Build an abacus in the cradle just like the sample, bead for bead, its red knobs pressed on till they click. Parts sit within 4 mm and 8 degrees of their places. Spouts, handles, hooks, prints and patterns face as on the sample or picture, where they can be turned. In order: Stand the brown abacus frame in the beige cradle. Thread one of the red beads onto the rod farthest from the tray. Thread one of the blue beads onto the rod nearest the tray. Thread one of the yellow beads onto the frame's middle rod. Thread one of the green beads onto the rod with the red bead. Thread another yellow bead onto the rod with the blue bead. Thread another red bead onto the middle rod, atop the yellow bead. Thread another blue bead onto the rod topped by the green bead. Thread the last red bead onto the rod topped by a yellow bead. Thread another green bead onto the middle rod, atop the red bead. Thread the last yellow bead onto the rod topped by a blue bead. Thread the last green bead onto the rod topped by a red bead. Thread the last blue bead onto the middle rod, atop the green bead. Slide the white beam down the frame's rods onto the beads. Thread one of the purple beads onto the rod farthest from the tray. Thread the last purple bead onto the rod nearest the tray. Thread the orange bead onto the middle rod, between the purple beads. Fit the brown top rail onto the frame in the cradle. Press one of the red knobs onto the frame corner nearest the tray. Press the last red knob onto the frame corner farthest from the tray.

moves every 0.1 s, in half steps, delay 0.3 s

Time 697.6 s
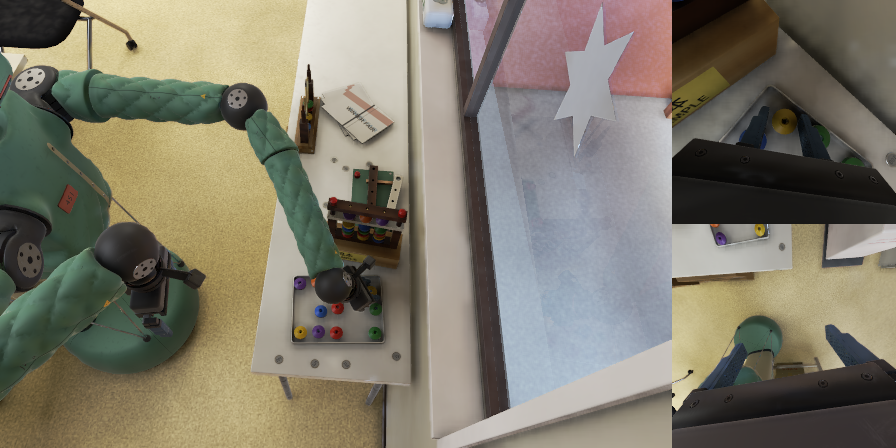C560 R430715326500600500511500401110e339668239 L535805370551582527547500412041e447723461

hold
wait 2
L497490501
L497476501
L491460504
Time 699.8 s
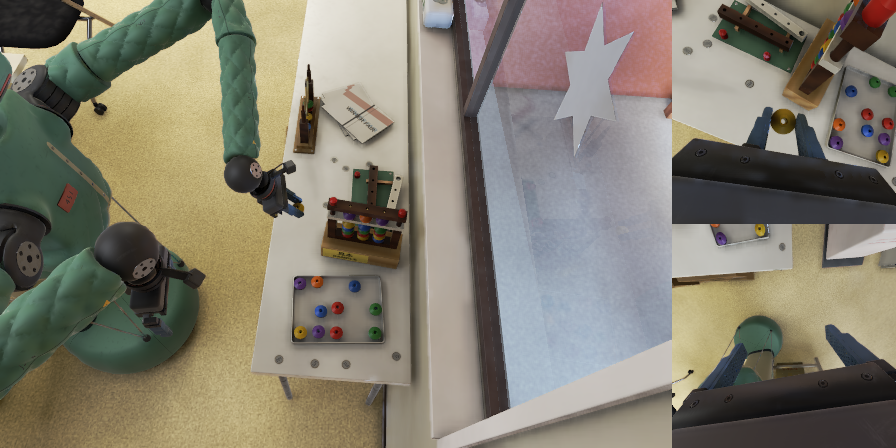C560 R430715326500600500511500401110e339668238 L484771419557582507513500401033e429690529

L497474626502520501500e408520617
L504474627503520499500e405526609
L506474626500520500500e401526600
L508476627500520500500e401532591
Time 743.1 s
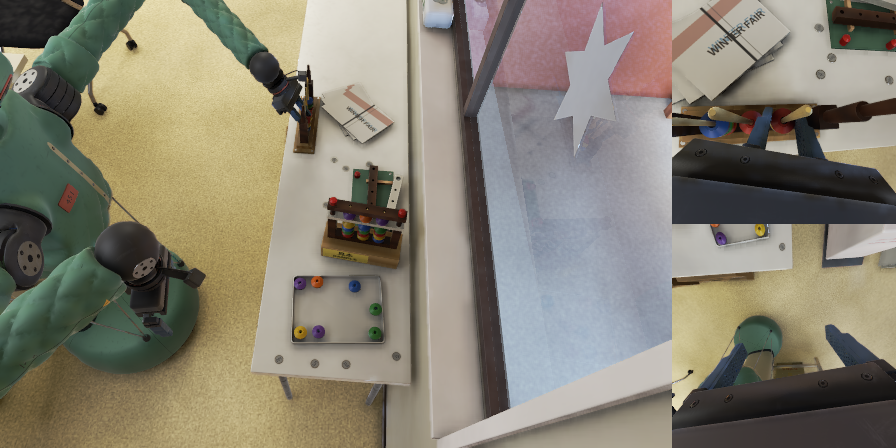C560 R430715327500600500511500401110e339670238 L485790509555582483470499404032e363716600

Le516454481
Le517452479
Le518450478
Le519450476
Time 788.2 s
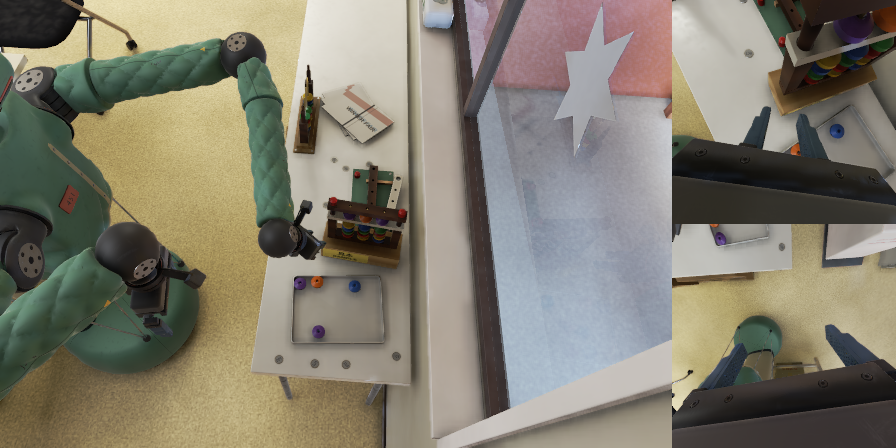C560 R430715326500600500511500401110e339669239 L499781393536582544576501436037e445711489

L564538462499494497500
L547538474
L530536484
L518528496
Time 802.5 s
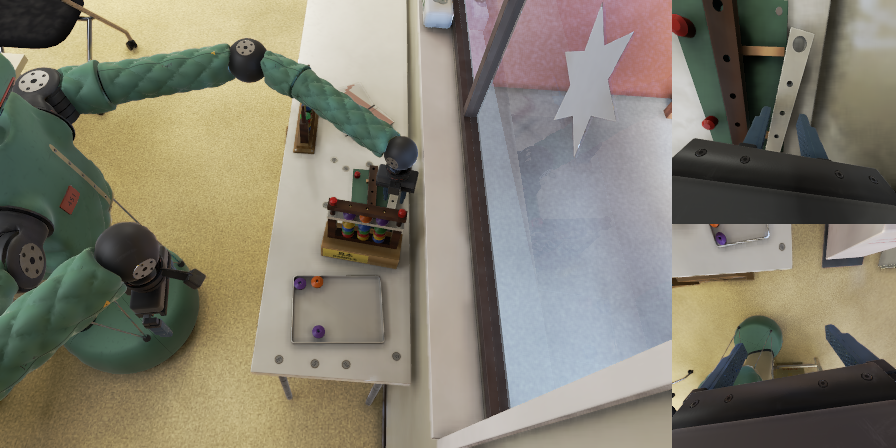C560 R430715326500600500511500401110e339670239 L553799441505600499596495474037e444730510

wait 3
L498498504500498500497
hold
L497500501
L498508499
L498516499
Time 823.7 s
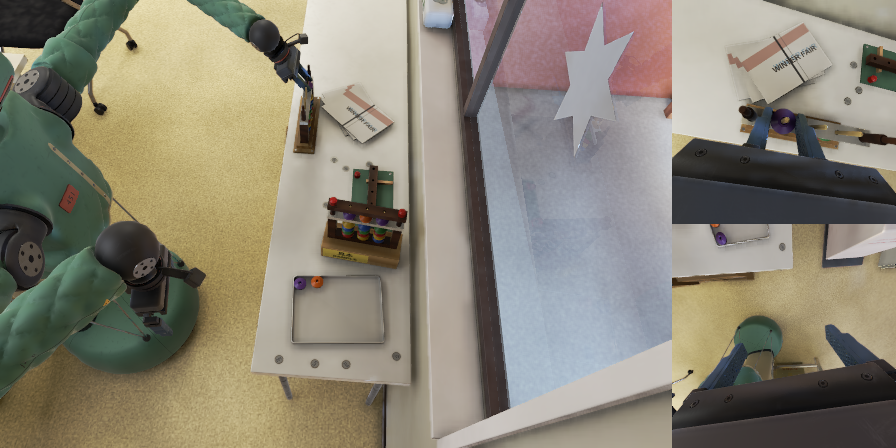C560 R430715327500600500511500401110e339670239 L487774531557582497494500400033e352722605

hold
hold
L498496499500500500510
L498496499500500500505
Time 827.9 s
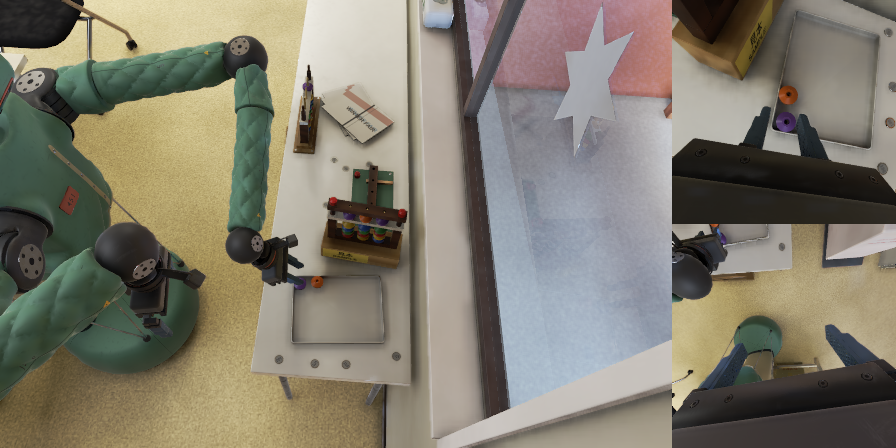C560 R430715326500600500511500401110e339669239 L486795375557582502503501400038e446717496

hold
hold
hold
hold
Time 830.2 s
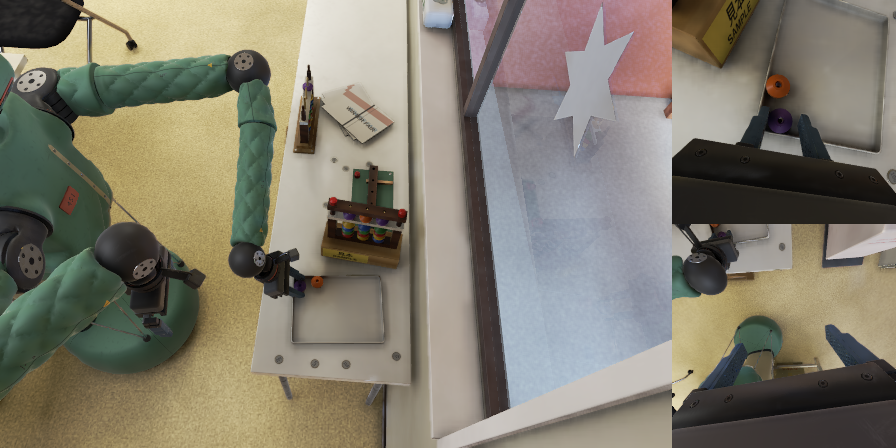C560 R430715326500600500511500401110e339669239 L487804371557582502503500400042e447723491

hold
L497496501500500500460
L497496501500500500460
L499496502500500500460
hold
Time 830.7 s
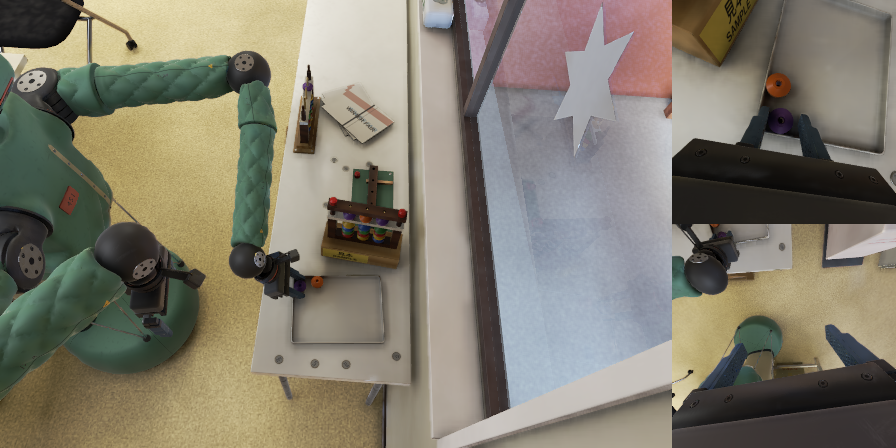C560 R430715326500600500511500401110e339669239 L487805371557582502503500400042e447724491

L497496501
L497484501
L498470504e499488497
L498456513e496476507
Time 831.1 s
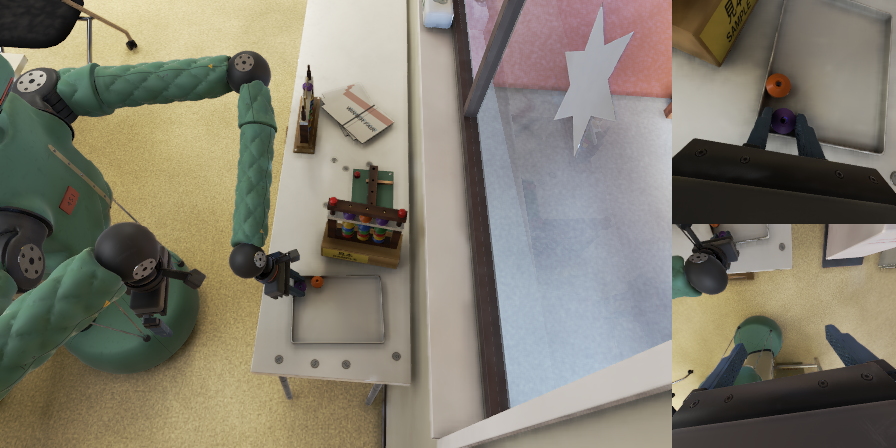C560 R430715326500600500511500401110e339669239 L487805371557582502503500400032e447724491

L497446528e493470523
L497442559
L496444588
L498450606e474474597
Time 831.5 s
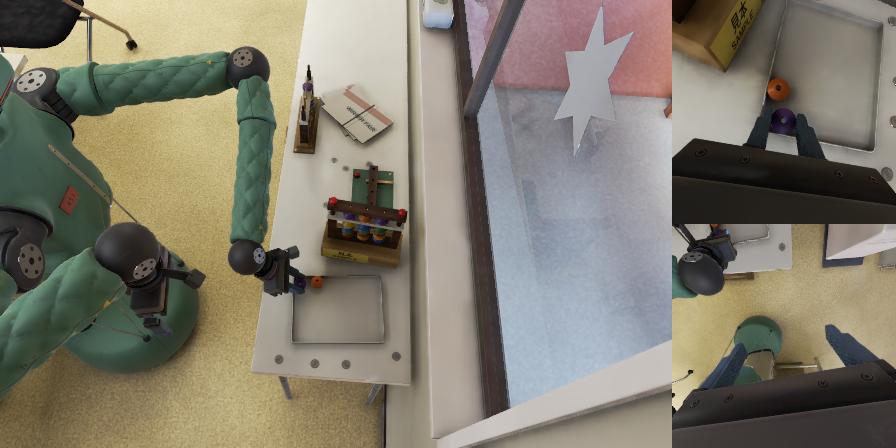C560 R430715326500600500511500401110e339669239 L487800372557582502503500400032e446720492

L498454615500502500500e466474608
L496458619e460482612
L497460622500502500500e453486613
L498460620500502500500e446482607
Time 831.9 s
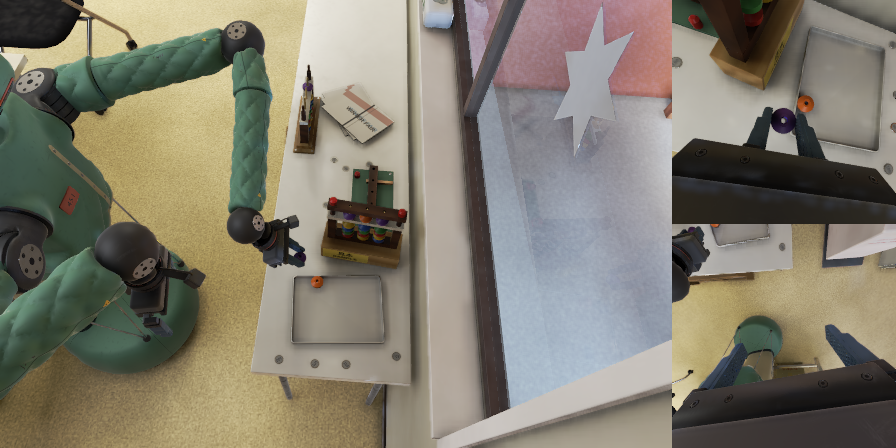C560 R430715326500600500511500401110e339669239 L487788389557582501503500400032e442712511

L497458622500502500500e440484606
L496460619500502500500e436494605
L497460622500502500500e430496604
L497460622500502500500e425496597
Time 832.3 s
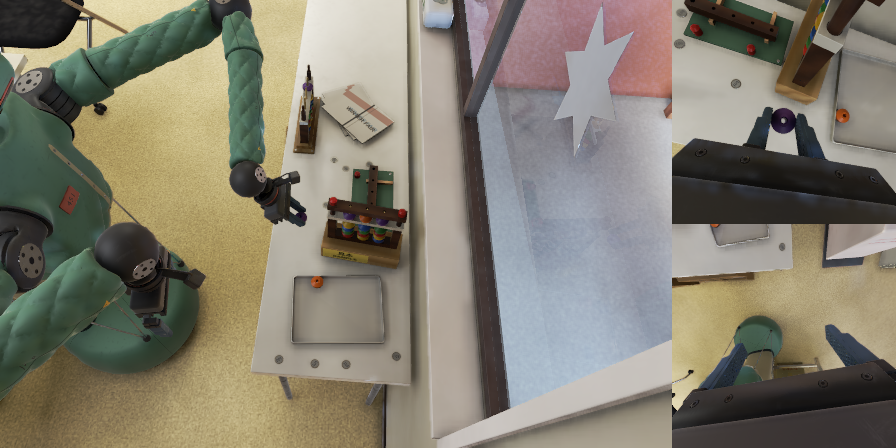C560 R430715326500600500511500401110e339670239 L486779416557582500501500400032e430707537

L497460622502502501500e422502593
L496462619502502501500e421506586
L496462619500502500500e418506580
L497462622500502500500e411508579
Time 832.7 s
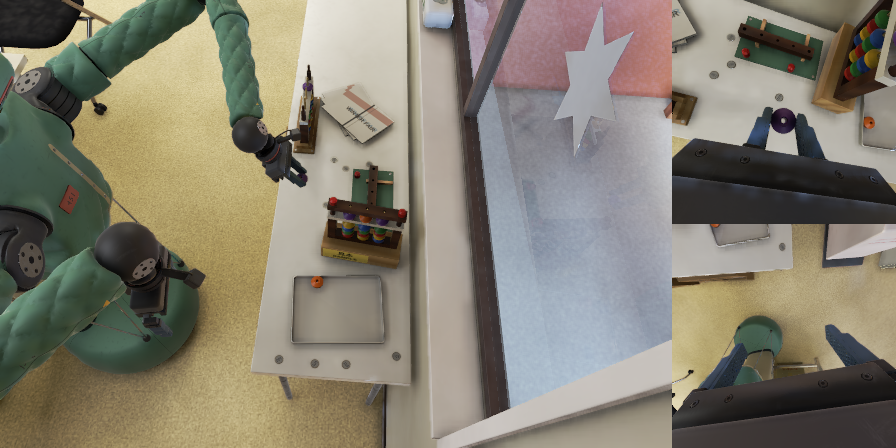C560 R430715326500600500511500401110e339670239 L486771443557582499499499400032e413705561

L497462622501502498500e410510573
L497464622500502500500e411514567
L497468617500502500500e419518555
L497474608500502500500e425518547
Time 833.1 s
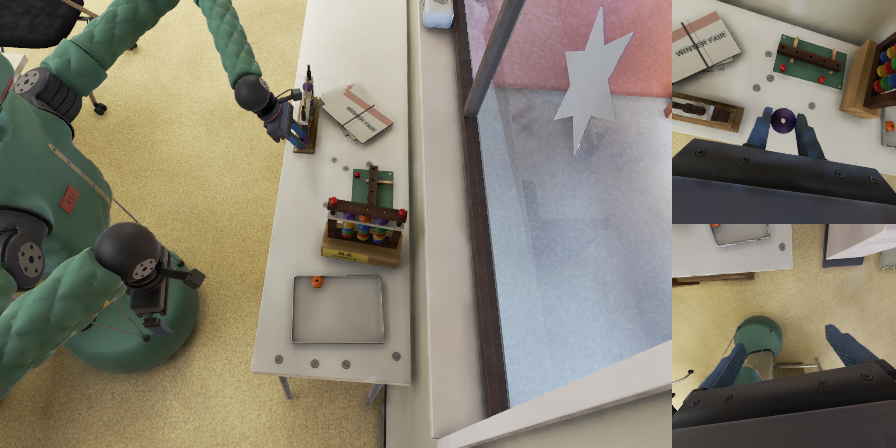C560 R429715326500600500511500401110e339670239 L486763469557582498497500400032e394706580

L496480592
L496486579
L497498564
L499516542
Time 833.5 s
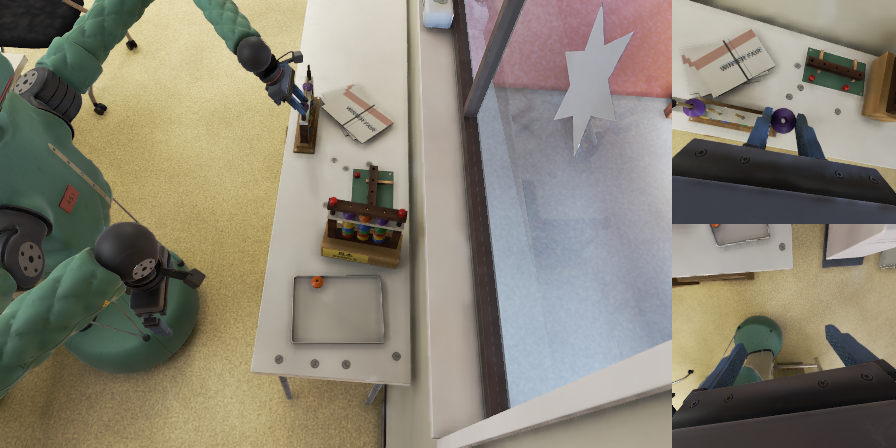C560 R429715326500600500511500401110e339670238 L485757492557582497495500400032e374709594

L499528524
L500526509
L499518502
L497506501
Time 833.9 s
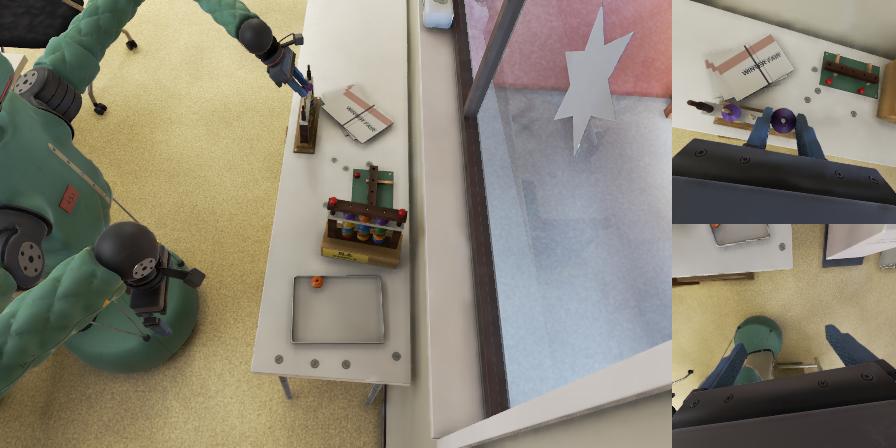C560 R429715327500600500511500401110e339670239 L485757509557582496495500400032e364714599

hold
hold
hold
L498498499
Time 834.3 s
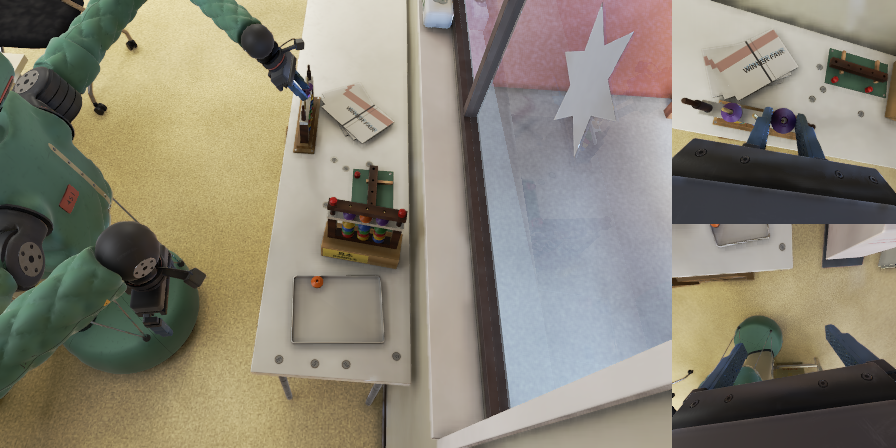C560 R430715327500600500511500401110e339670239 L485761510557582497495500400032e363716600

hold
L498498499
L497498496
hold
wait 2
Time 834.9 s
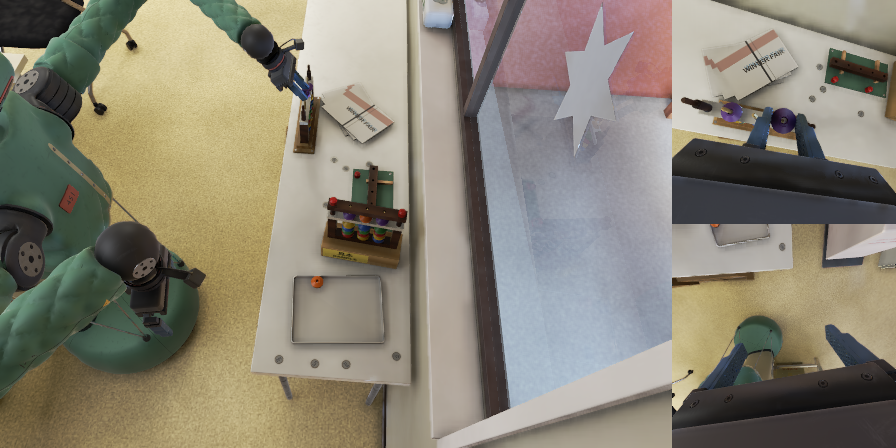C560 R430715327500600500511500401110e339670239 L485762510557582497495500400032e363716600

L499504502e506496496
L499514502
L498520499
L498526499
L497536501
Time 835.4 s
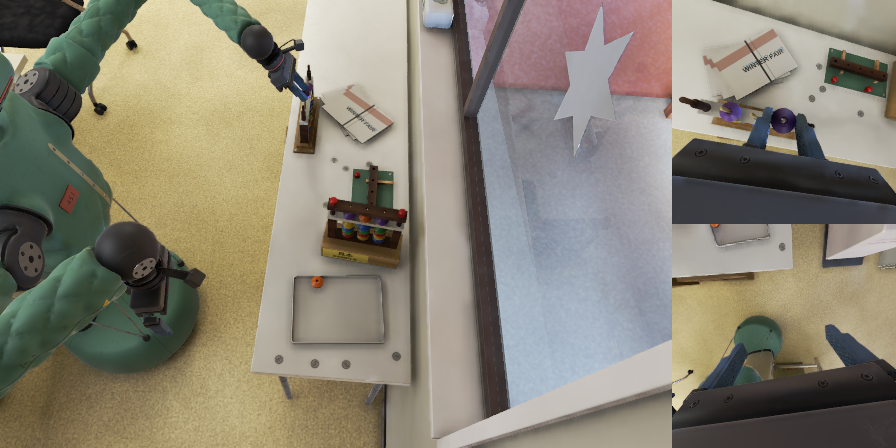C560 R430715326500600500511500401110e339670239 L485762510557582497495500400032e364715600

L497546501
L497536501
L498520499
L498508499
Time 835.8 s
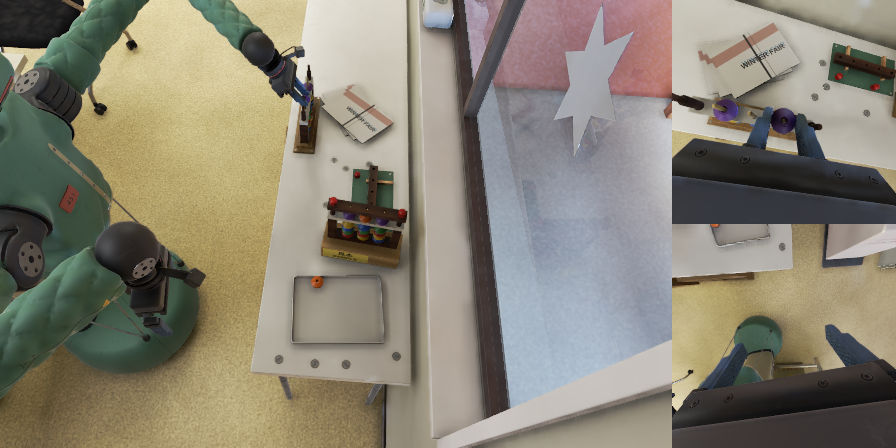C560 R430715326500600500511500401110e339670239 L485769510557582497495500400032e364718600

hold
hold
hold
hold
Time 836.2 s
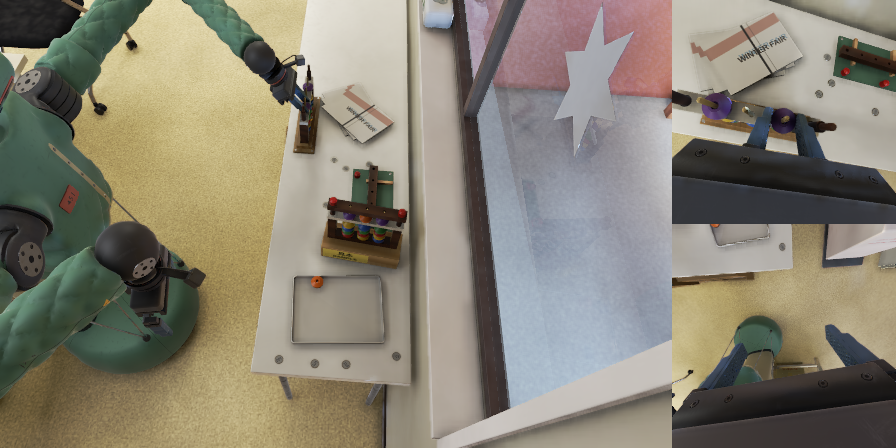C560 R430715327500600500511500401110e339670239 L485775510557582497495500400032e365720600

hold
L497496501
hold
hold
L499496502500502500510
L499496502500502500505
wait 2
L498496499
L496486500e507490495
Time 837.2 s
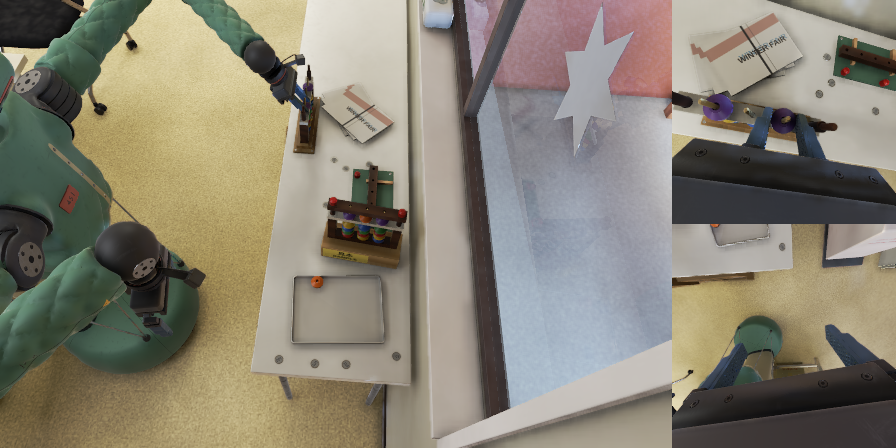C560 R430715326500600500511500401110e339670239 L485775510557582496494500400038e364720600

L491476500
L472472502
L455476500
L453480492
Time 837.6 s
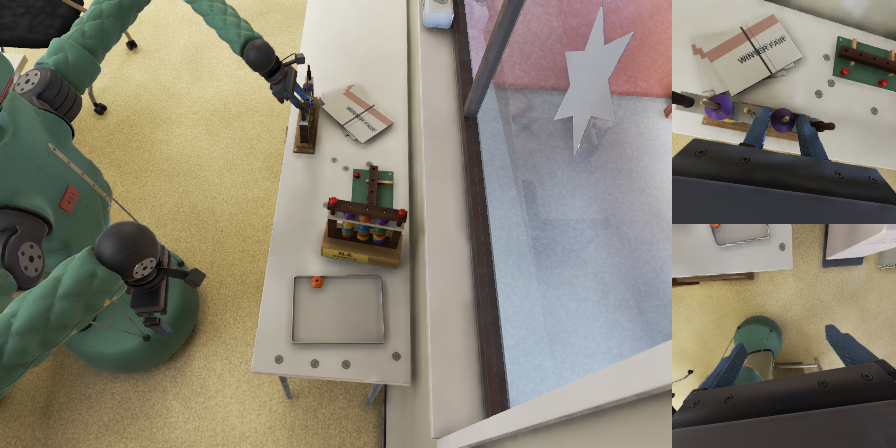C560 R430715327500600500511500401110e339670239 L485773510557582496494500400037e364719600

L458484477
L474492445e532484485
L493498416500498500500e570474468
L508502394e598472451
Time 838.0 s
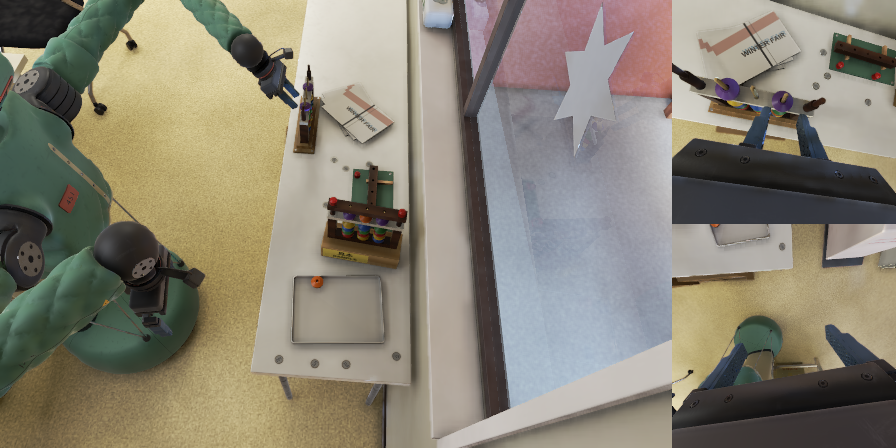C560 R429715327500600500511500401110e339670239 L476769509557582496494500400037e359719602

L520506380500498500500e616474437
L522510375e623478425
L521510377500498500500e619482419
L521510377e617486409
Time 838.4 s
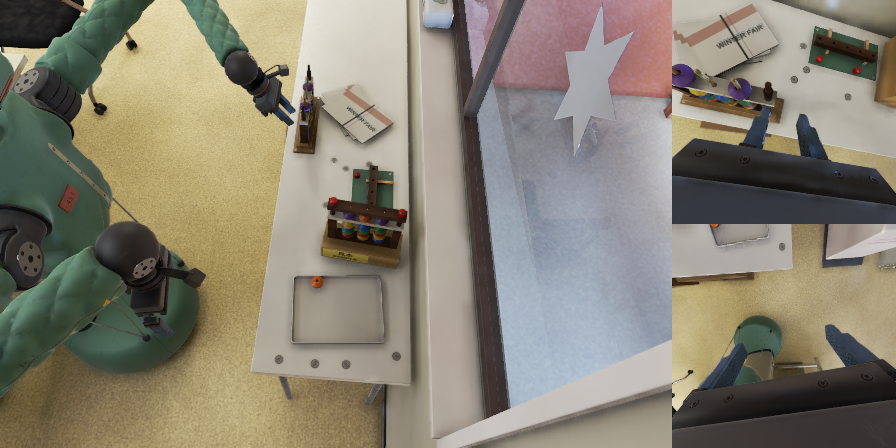C560 R430715326500600500511500401110e339670239 L476769489557582497495500400037e371714596

L522514375500498500500e614488403
L523518377500496500500e609498398
L521518377e602504394
L522520379498498499500e591506394
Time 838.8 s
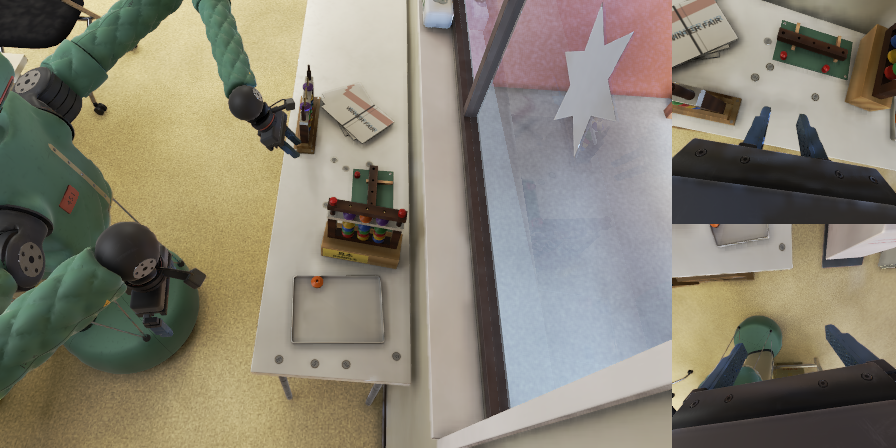C560 R430715326500600500511500401110e339670239 L481772461557582498497500400037e397709579

L521522381498498499500e584510390
L521522377499498497500e581512377
L521524381501496498500e573516380
L522526379e568522373
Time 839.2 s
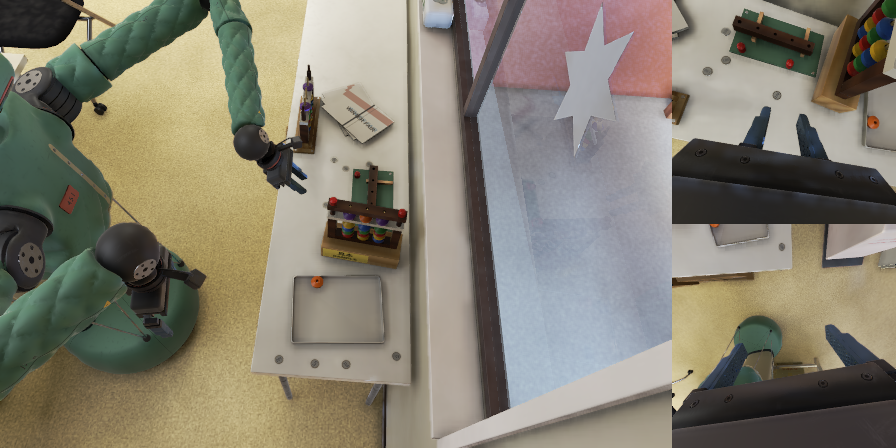C560 R430715326500600500511500401110e339670239 L487777433557582500499500400037e419708556

L523528377498498499500e559526377
L521532383498498499500e550528377
L520530389e542532385
L518530402e533534398
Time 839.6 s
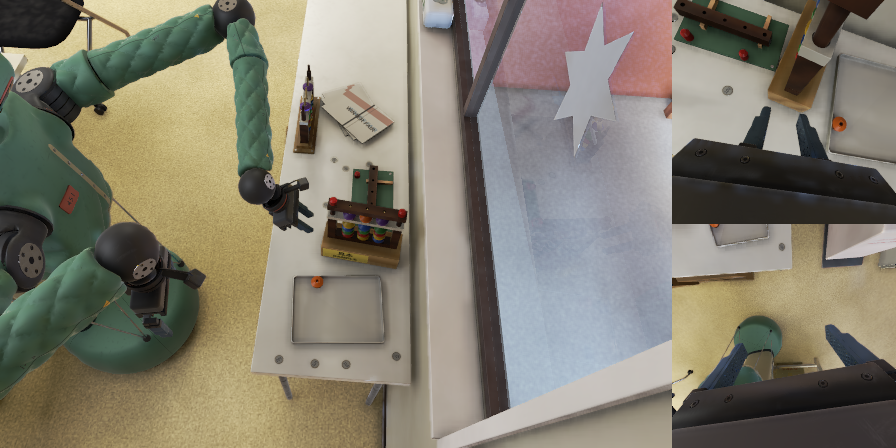C560 R430715326500600500511500401110e339670239 L493783406557582502502501400037e435710529

L513532420e525534410
L509532442e518536433
L507530463e512530454
L503524481
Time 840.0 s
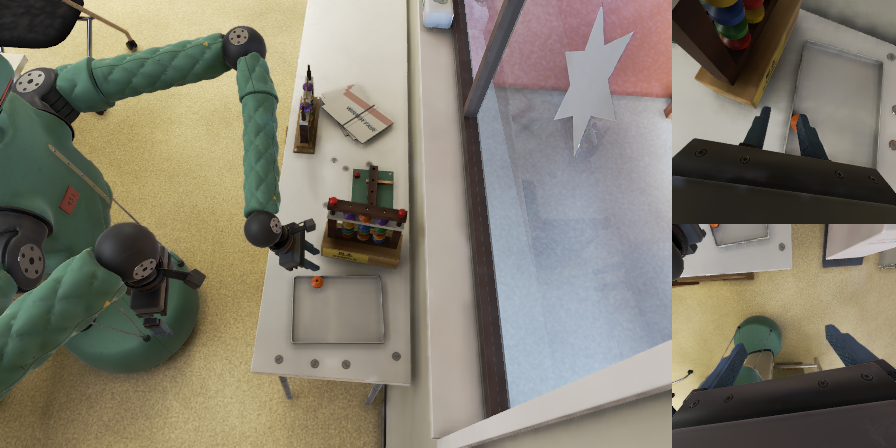C560 R430715326500600500511500401110e339669239 L497791382557582502503500400037e444716505

L500516496
hold
hold
L496498503500498500500
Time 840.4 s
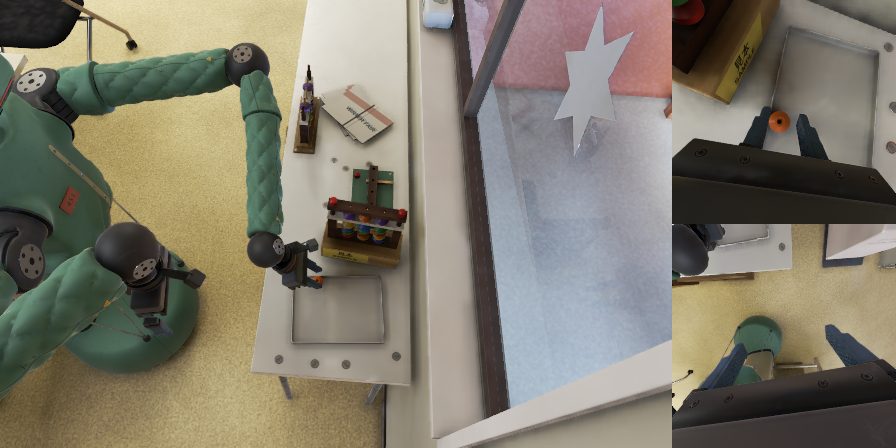C560 R430715326500600500511500401110e339669239 L499798375557582502503500400037e446721495

hold
hold
L499496502
hold
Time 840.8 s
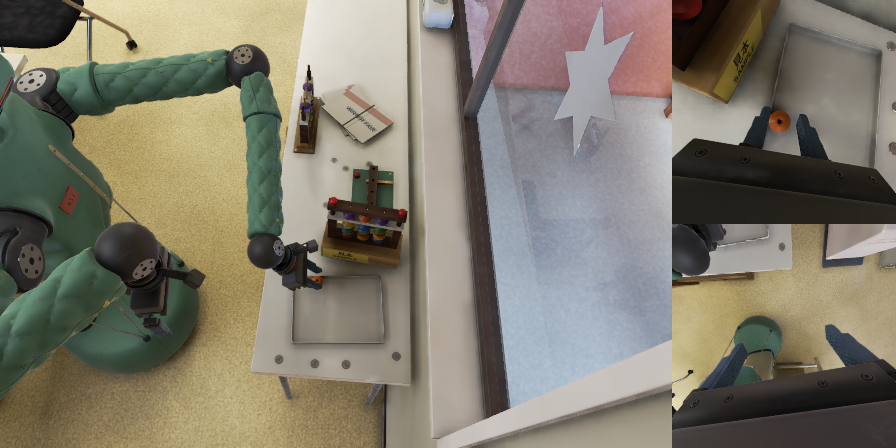C560 R429715326500600500511500401110e339669239 L498799375557582502503500400037e446721494

hold
L498496504
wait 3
L497504501500500500504
L498514499
L498516499
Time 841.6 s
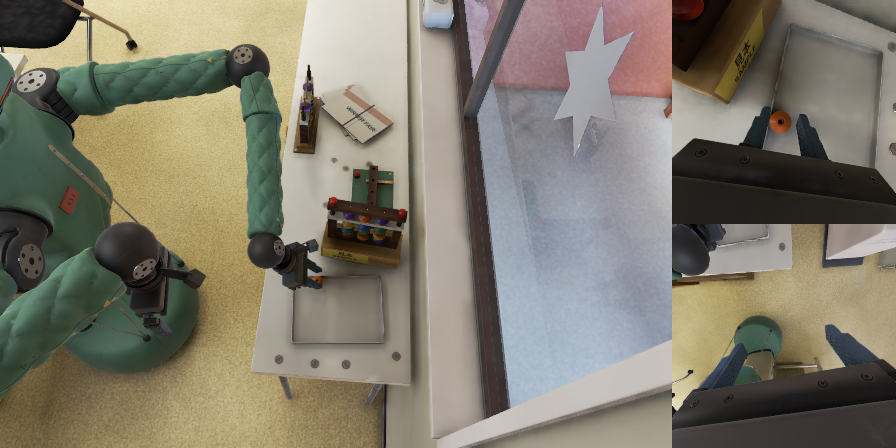C560 R430715326500600500511500401110e339669239 L499799375557582502503500400037e446721495

L499514497
L500506496
L498498495
L499496493
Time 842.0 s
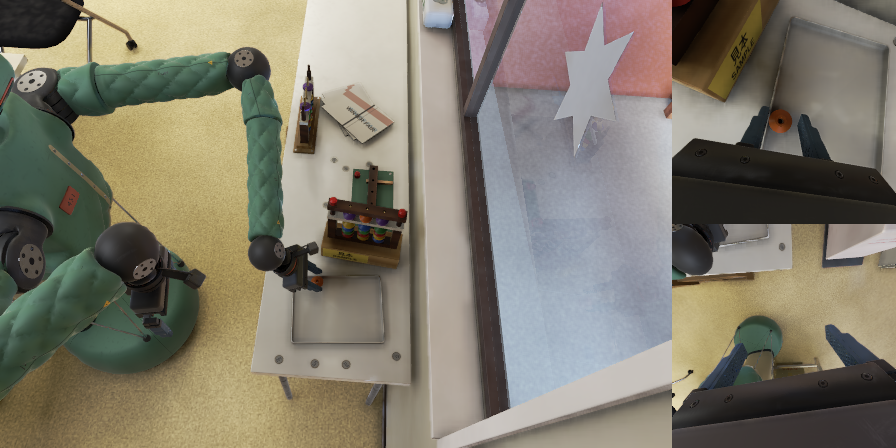C560 R430715326500600500511500401110e339669239 L499802375557582502503500400041e447723494

L499496493
L497496492
L496498494
L497502496
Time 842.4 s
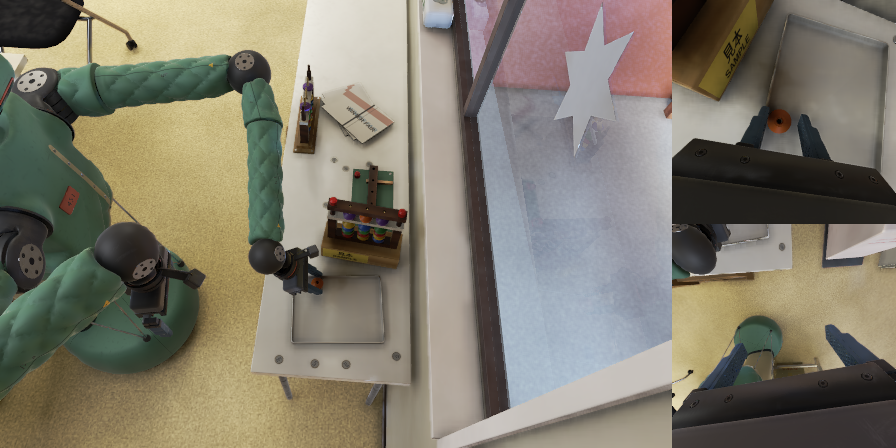C560 R429715326500600500511500401110e339669239 L499803373557582502503500400041e447725493

L499504497
L498506499e502506487
L497508501
hold
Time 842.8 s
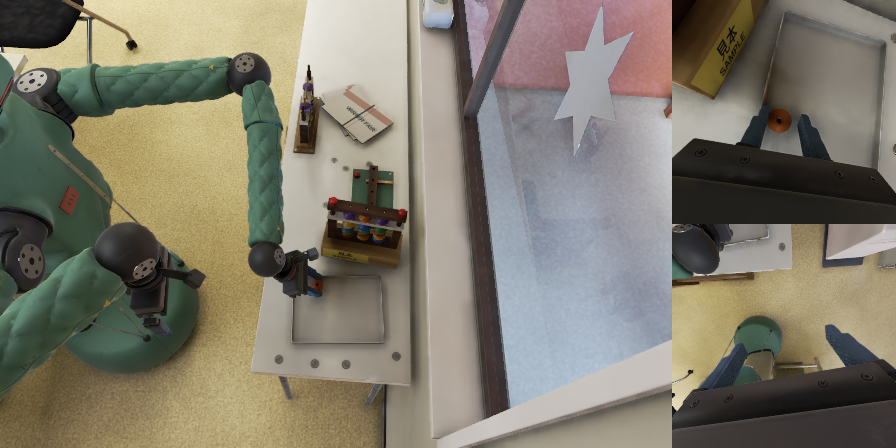C560 R430715326500600500511500401110e339669239 L499803372557582502503500400041e447725491

hold
hold
L499496502500500500460
hold
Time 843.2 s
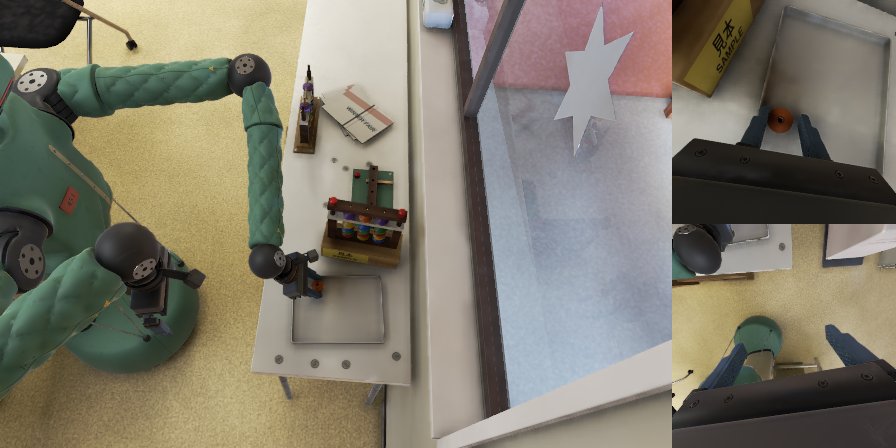C560 R430715326500600500511500401110e339669239 L499805371557582502503500400041e447725490

hold
hold
L497490501
L497478501
L496462507
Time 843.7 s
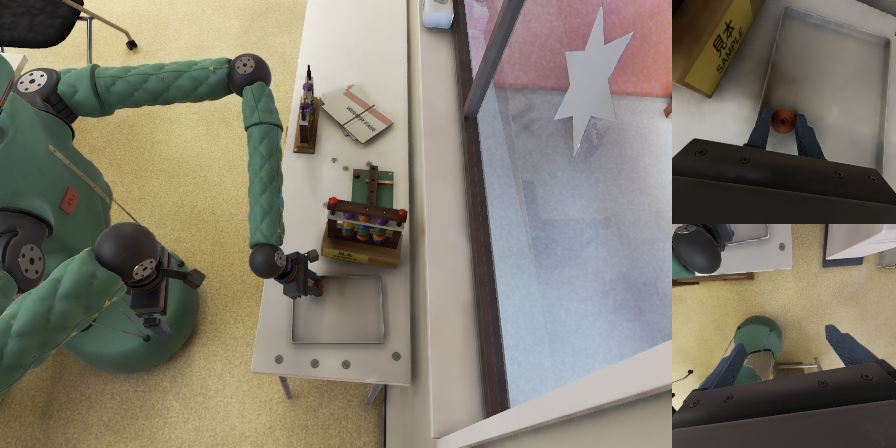C560 R430715326500600500511500401110e339669239 L499805371557582502503500400031e447725490

L495446520
L490438547e491470540
L486438578e483462574
L481440600500502500500e476466593
